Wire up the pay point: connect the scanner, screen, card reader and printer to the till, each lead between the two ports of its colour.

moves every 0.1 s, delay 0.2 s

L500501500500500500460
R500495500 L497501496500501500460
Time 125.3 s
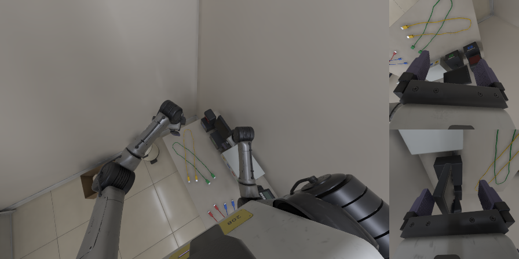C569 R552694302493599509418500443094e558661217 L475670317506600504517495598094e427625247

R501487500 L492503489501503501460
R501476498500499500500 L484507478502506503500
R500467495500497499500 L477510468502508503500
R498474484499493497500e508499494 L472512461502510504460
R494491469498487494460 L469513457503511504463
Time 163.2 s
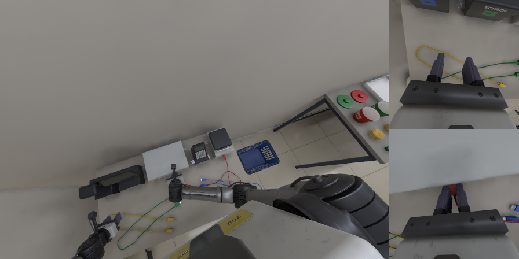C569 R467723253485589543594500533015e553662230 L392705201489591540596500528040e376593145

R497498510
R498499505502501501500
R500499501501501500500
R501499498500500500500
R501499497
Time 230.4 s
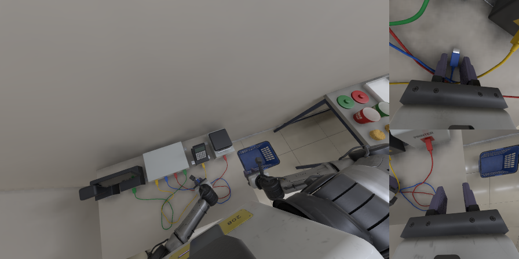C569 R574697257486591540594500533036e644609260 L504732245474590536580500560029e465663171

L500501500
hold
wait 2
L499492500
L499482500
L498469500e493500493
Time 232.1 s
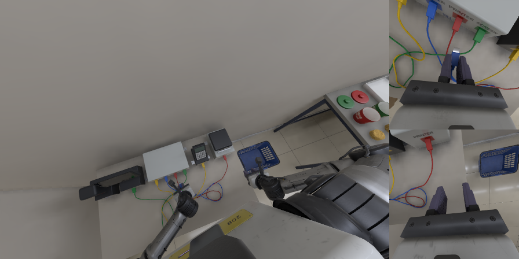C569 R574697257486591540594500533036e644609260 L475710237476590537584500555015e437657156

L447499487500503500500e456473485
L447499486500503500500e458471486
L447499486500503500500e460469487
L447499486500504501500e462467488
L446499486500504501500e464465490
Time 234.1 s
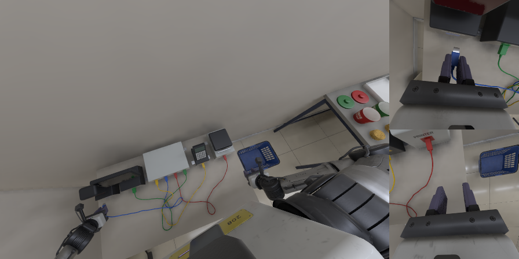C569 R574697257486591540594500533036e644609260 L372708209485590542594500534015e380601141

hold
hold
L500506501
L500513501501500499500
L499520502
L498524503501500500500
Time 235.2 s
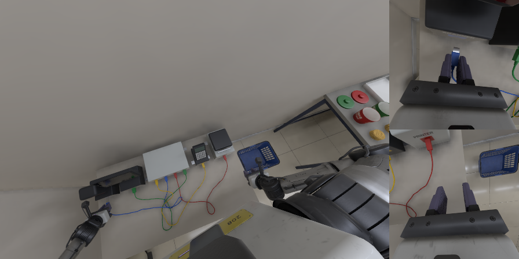C569 R574697257486591540594500533036e644609260 L370721212486589543594499533015e383612146

hold
hold
hold
hold
L498499503
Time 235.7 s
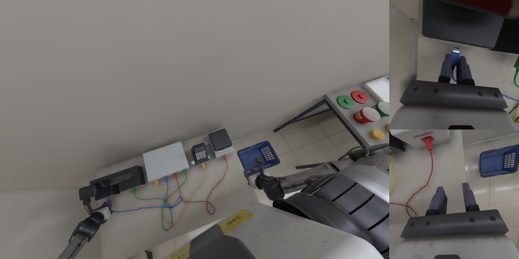C569 R574697257486591540594500533036e644609260 L369722214485589543594499534015e383614148

L496499508
L495499512501500501500e496500510
L496500513e498502509
L495499515502500501500e499504508
L494499518503500501500
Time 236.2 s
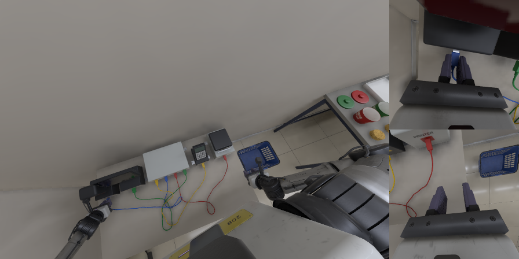C569 R574697257486591540594500533036e644609261 L368722216485589543594499534015e382614150

L495499516
L495498514
hold
hold
L497498510502500500500
L498499505
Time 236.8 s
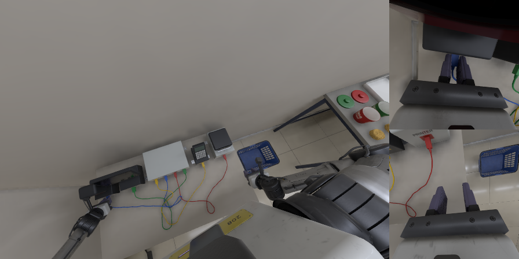C569 R574697257486591540594500533036e644609261 L368722218485589543594500533015e382614152

L500499501501500500500
L501499498500500500500
L501499498
hold
hold
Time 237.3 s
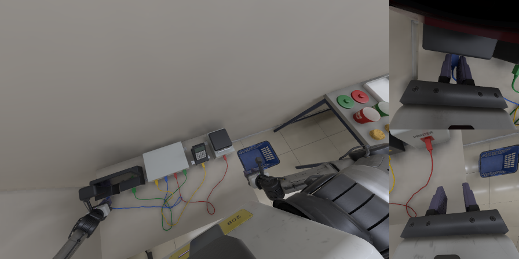C569 R574697257486591540594500533036e644609261 L368722218485589543594500534015e382614151

L501499499500500500521
L500499500
hold
hold
hold
hold
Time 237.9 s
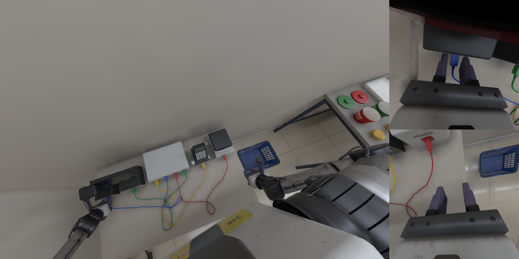C569 R574697257486591540594500533036e644609260 L368722218485589543594500534031e382614152

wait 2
L501493497
L503485494
L504475488
L505469483500500500524
L507466475
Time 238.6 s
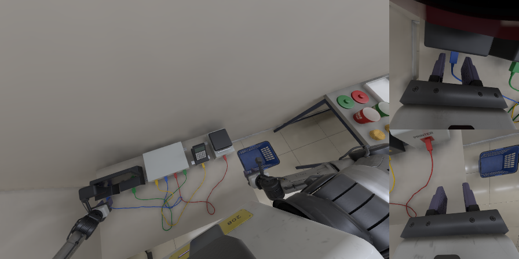C569 R574697257486591540594500533036e644609260 L368720217485589543594499534036e381611149

L510466467
L513469462
L514473461
L513476463
L511480468
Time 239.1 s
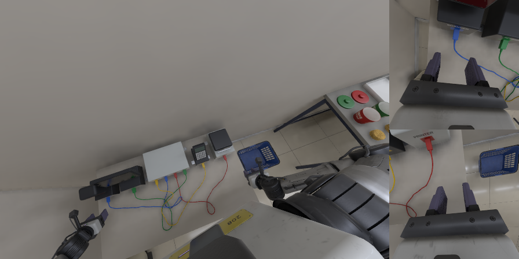C569 R574697257486591540594500533036e644609261 L373702203485589543594500534058e379593137

L508485477
L506490485
L503494492
hold
hold
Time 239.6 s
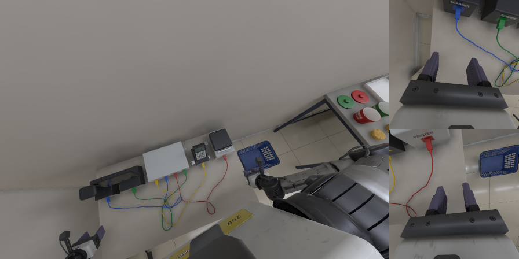C569 R574697257486591540594500533036e644609261 L378693189485589543594500534060e376576137

hold
hold
hold
hold
hold
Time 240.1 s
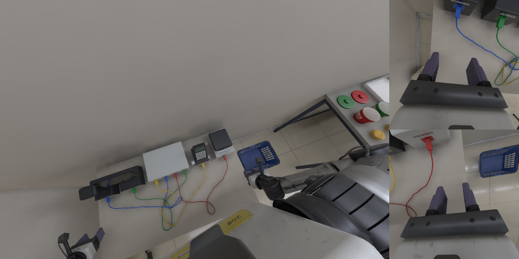C569 R574697257486591540594500533036e644609261 L378692187485589543594500534060e376575138

hold
hold
hold
hold
hold
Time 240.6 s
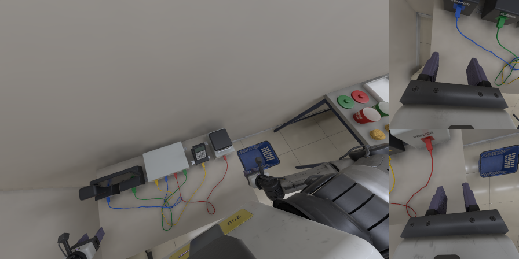C569 R574697257486591540594500533036e644609260 L378692187485589543594500534060e376575138

done
